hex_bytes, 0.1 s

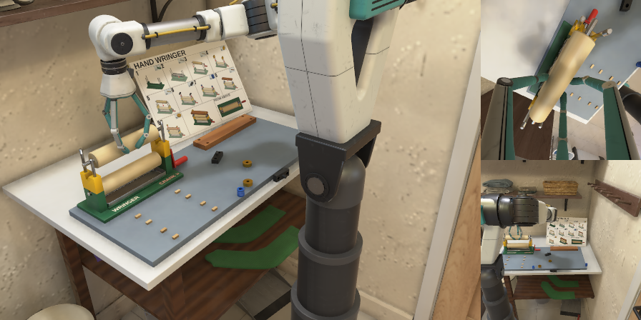R -309 542 1044, 0 100 0, 78 0 -62, 42, tips 0 -34 199, 18 16 197, -17 17 197. Base. Camera 706, -1 49 87, 100 3 0

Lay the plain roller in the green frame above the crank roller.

7FC80385C800800800D81800800800800800800800800800800800800
